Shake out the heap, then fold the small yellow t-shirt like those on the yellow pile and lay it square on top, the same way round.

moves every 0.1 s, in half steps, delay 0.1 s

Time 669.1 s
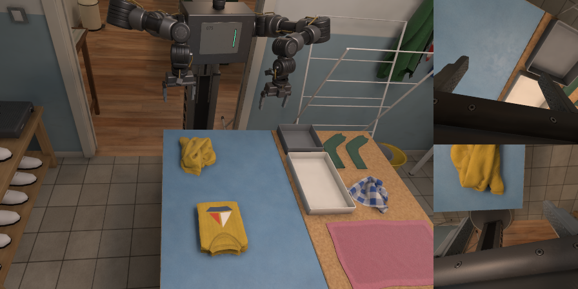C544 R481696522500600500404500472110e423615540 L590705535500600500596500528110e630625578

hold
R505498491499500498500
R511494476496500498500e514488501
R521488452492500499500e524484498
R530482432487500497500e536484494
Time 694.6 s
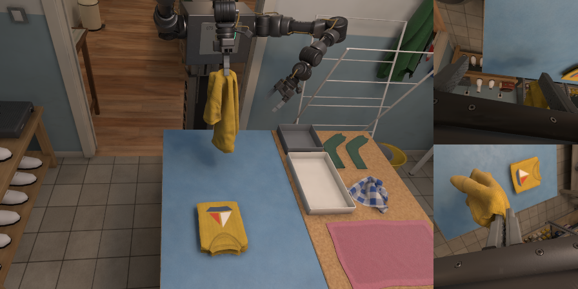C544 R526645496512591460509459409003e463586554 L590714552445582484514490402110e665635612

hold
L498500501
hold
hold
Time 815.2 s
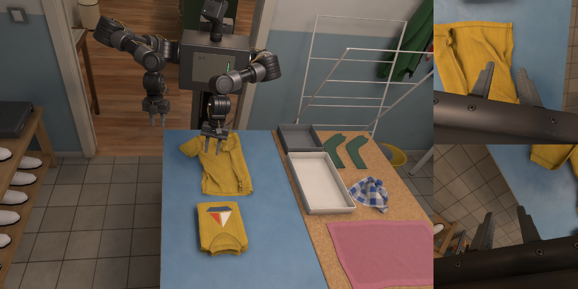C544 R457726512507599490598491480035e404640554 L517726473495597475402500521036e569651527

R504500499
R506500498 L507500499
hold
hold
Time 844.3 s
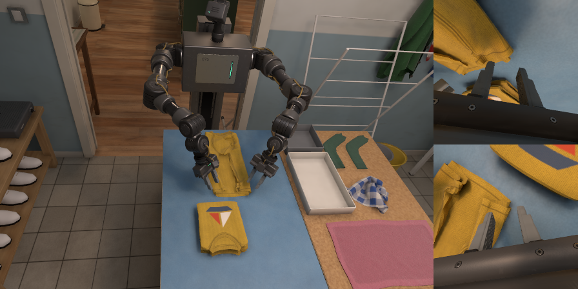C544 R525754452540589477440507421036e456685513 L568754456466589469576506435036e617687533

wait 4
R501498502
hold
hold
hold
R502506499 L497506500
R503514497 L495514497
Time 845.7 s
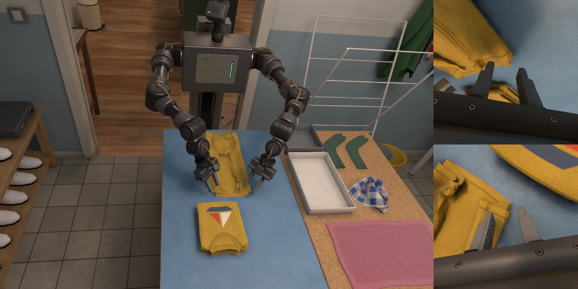C544 R527759451540589477440507420036e459688513 L566759455466589469576506435036e615689533

R509530492 L491526492
R506522495498500501500 L493520495
R505510496 L496512498
R502502499
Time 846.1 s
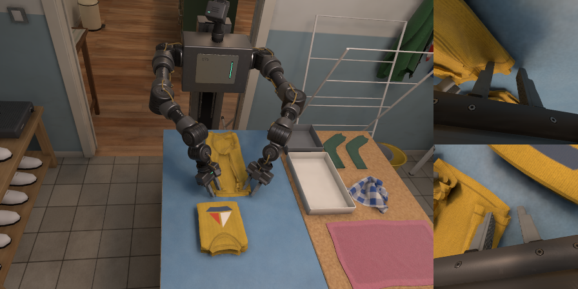C544 R529765450540589477440506420036e463691513 L565764454466589469576506435036e612693532

hold
hold
R500502500
L499502498
R502504499 L499504498
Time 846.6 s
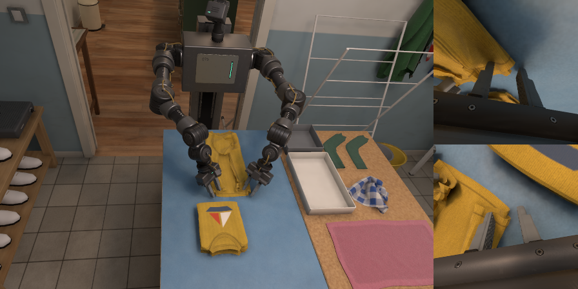C544 R529765450539589477440506420036e463692513 L565765454466589469576506435036e612693532

hold
R503504500 L499504498
R503504500 L499504498
R503506500 L497506500
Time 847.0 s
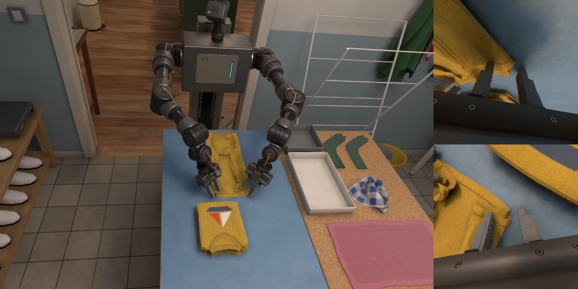C544 R529765450539589477440506420036e464692513 L565765453466589469576506435036e611693532

R502506499 L497506500
R502504499501500502495 L497504500502500499495
R503504500 L497504500
R503504503500500500494 L496504501500500500491
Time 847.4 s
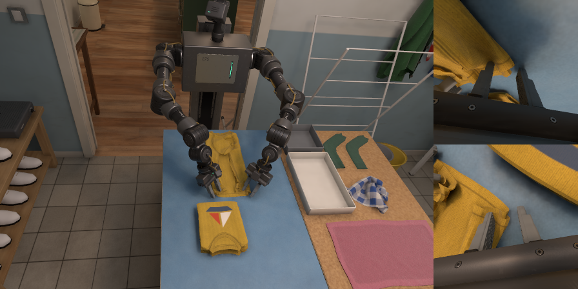C544 R530766450539589477440506420032e465692513 L564766453466589469576506435036e610694531

R503504503 L497504503
R503506503500502500496 L497506503500500500495
L494506502
R503504503500500500496 L497506503502500499497
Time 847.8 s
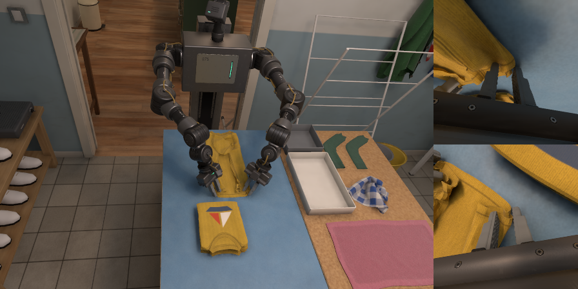C544 R530766450540589477440506420022e464692513 L563765454466589469576506435022e611694531

R504506505 L495506504
R503506503500500500497 L494506502500500500496
R504506505 L494506502
R504506505501500502496 L497506503500500500496
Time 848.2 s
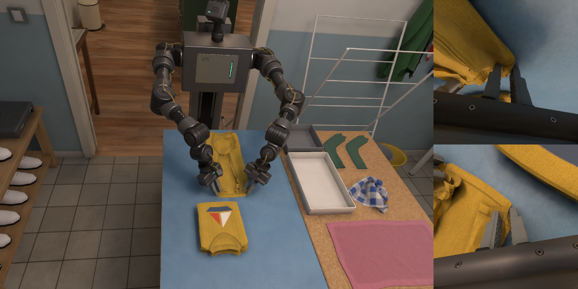C544 R531765451540589476440506420015e464693513 L563765455466589469576506435015e611694531

R504506505 L495506504
R503506503501500502497 L495506504502500499497
R504506505 L495506504
R503506503500500500497 L497506503500500500497
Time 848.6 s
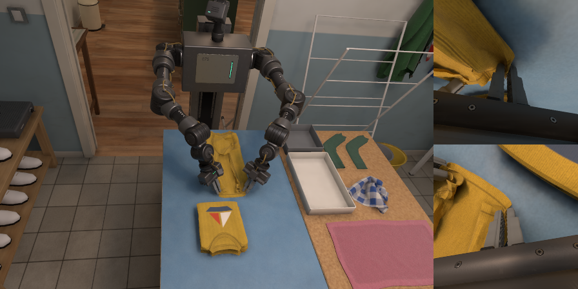C544 R531765452539589477440506420006e464692513 L562765455466589469576506435006e611694532

R504506505 L495506504
hold
hold
L500508500
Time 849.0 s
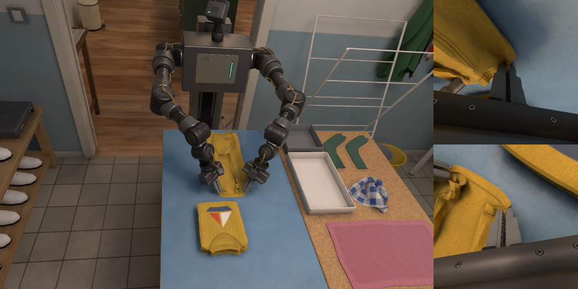C544 R532765453540589476440506420003e463693513 L561765456466589469576506435003e612694532

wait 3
R500496503500498503500 L500498503500502497500
R499484506498498504500 L499486506498504494500
R498468507494496505500 L502470509495506491500
R496454511492494506500 L502454512492508491500
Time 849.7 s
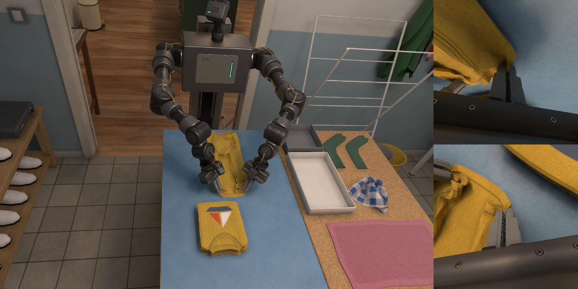C544 R532765453539589476440505420003e463692513 L561765456467589469575505434003e612693532

R494448515492490506500 L503448516494510492500
R497448518494488505500 L500450518495512491500
R495452519494486505500 L501452520497514493500
R495452522495484504500 L498452523498516494500
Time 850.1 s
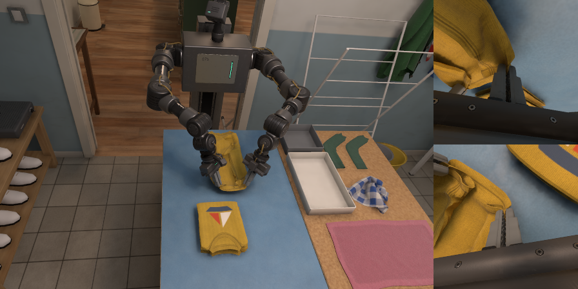C544 R531755456537589474445498417003e460686513 L561756459470589467571498430003e615688533

R495452525497484505500 L499452527497516497500
R496452529497482505500 L498452530496516495500
R496454529497482505500 L500454531496518495500
R495458532497482503500 L498456533498518494500
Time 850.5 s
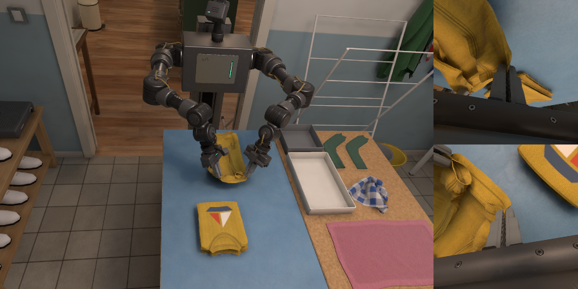C544 R530746460536590475454494411003e456679514 L561746464470590468563494423003e619682534

R495460532497482503500e481466505 L498460533499518496500
R492462535495482504500 L497462534499518496500
R493462536497482505500 L498464538497520497500e517468512
R497464541498480504500 L497464541496520495500
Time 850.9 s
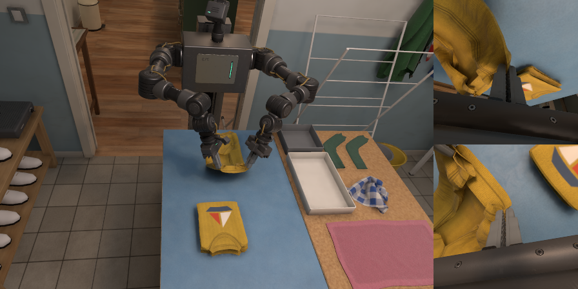C544 R529737467537590477467490406003e451672515 L560737471469590470552490415003e623675537

R496466542497480503500 L497466544497520497500
R494468543495480504500 L495468545499520496500
R494472546495480504500 L494470546499520496500
R496474549498478504500 L494474549498522494500
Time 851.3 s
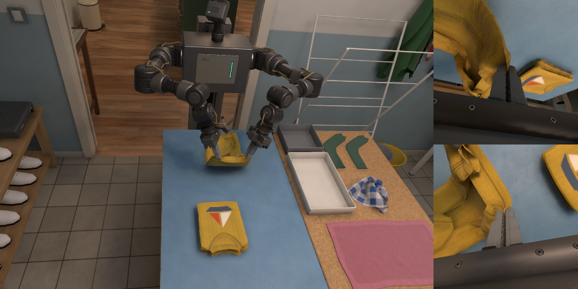C544 R528731474538590479478487403003e447668516 L560732478467590472541487410003e627671539

R495478551498478504500 L494478549496522495500e518474516
R495482551497480503500 L496482549496520495500e522466521
R494486549494480502500 L496486549496520495500e521470519
R494486549493480503500 L495488551496520495500
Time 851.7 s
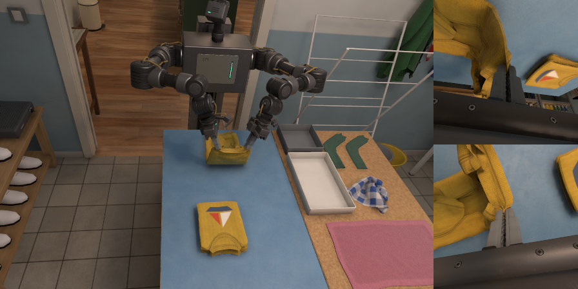C544 R528727484538591483492485401003e444665517 L559727487467591475528484405003e630666542

R495488551493478503500 L495490551495522497500
R496492552493478503500 L493492552495522497500
R496494552494478505500 L495492553493522495500
R495496553494480505500e488484507 L493494552493520495500
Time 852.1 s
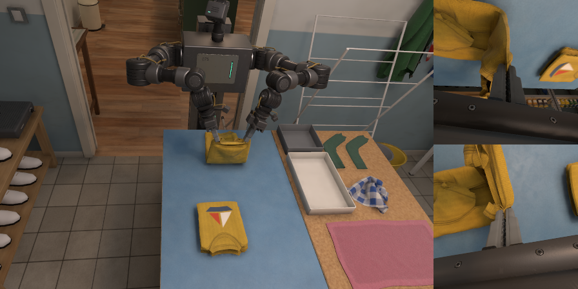C544 R526725494539591483506479402003e440663518 L558725497466591476514480403003e634663545

R494496543494484502500 L494496543495516497500
R497498534496488501500 L497498534497512497500
R500498518 L500498518499508498500
hold
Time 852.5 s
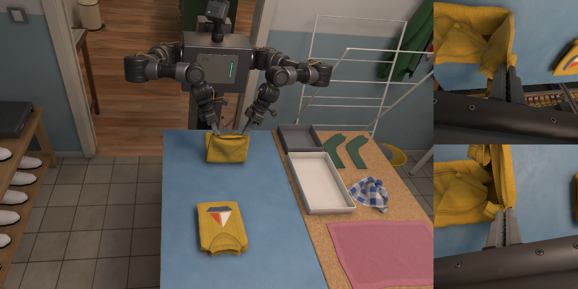C544 R526724503539591484518476405003e438661519 L557724506466591476502476403003e636662547

R500500500500498500500
hold
hold
hold
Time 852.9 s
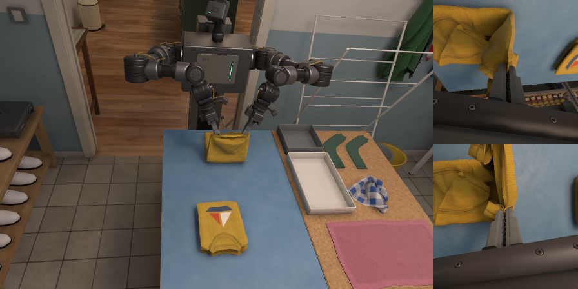C544 R526724503539591485519475405003e438661519 L557724507465591477501476403003e637662547

hold
L500502500
R500502500e500496497 Le499492498
Re502494496 Le500488497
Re501490494 Le502486496
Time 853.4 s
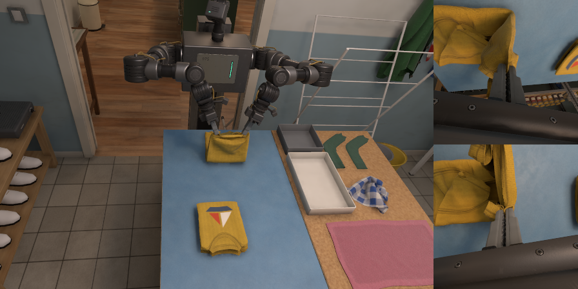C544 R526724503539591485519476405003e438660519 L557724507465591477501476403003e637662547

Re501490494 Le501490494
Re501488494 Le501488494
Re501488492 Le502488493
Re501486492 Le502486493
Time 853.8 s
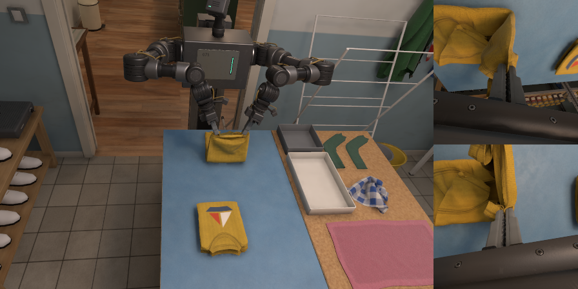C544 R526724503539591485519476405003e438658518 L557724507465591477501476403003e637659546

Re501484492 Le502484493
Re502486493 Le501484494
Re501488494 Le501486494
Re501486494 Le501486494
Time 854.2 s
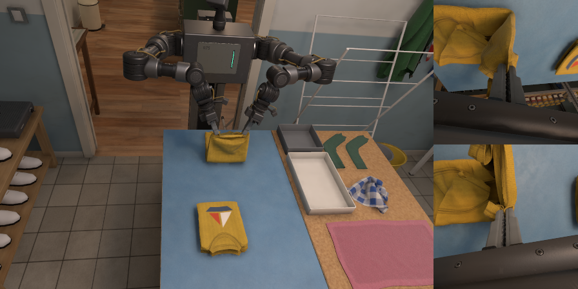C544 R526724503539591485519476405003e438655517 L557724507465591477500476403003e637656545

Re501486494 Le501486494
Re502488496 Le499486496
Re500490497 Le500490497
R500498500e502492499 L500498500e499492498
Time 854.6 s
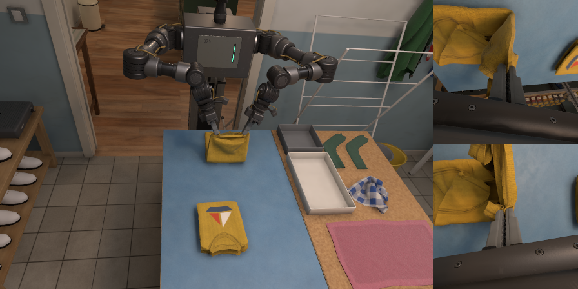C544 R526724503539591485519476405003e438653516 L557725507465591477501476403003e637654544

Re502494499 Le499492498
hold
hold
hold
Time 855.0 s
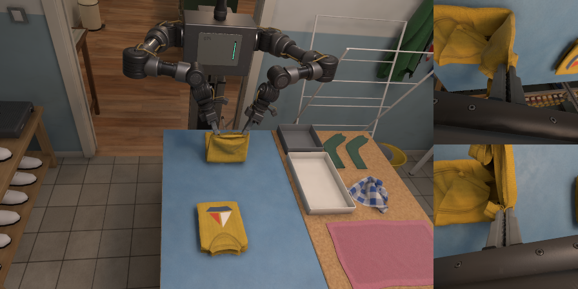C544 R526724503539591485519476405003e438652515 L557724507465591477501476403003e637652544

hold
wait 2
R500498503 L500498503
R498500510498498501500 L499500508499502498500
R497502518498494501500 L497502518496506498500
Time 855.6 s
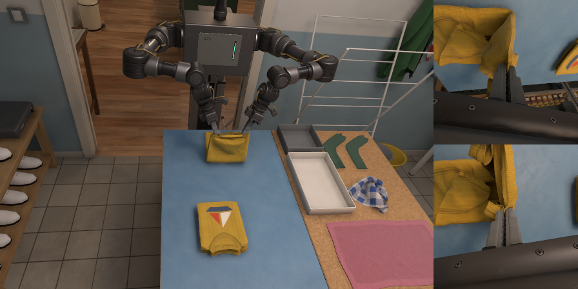C544 R526724504539591485519475405003e438652515 L557724507465591477500476403003e637652544

R496506529496490501500 L497506531495510497500
R496510539494488502500 L496510539495512497500
R494514543493486503500 L496514542495514497500
R494516543493484503500 L496516542495514497500
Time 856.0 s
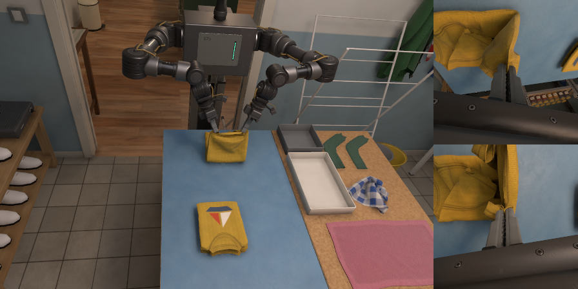C544 R525726509539591484526473407003e438652516 L556726513466591476494472404003e638653544

R494516541493484503500 L497516541495514497500
R494518541493486503500 L497518541493514495500
R496518539493486503500 L496518539493514495500
R496520539494486502500 L496520537493514495500
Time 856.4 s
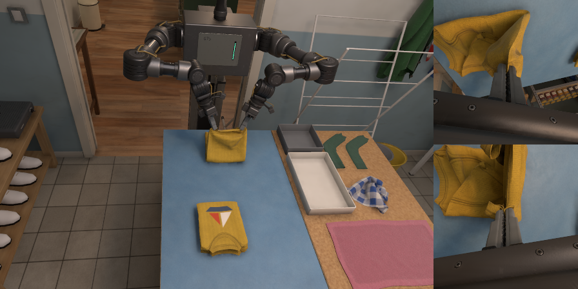C544 R524729517539591483535469412003e439654515 L556729521466591475484469406003e639655544

R496520537494486502500 L497520534495514497500
R495522535493486503500 L496522537495516497500
R497524534493484503500 L495524535493516495500
R498526533493484503500 L497526534493516495500
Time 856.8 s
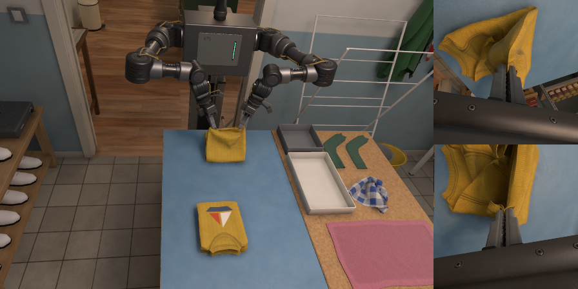C544 R523733524539591482544465417003e441656515 L555733528466591475474465410003e638658544

R497530531493484503500e517514496 L497530531493514495500
R496532529493486503500 L497532531493514495500
R497534531493486503500 L497534531493514495500
R497534531494484505500 L497534528493516495500
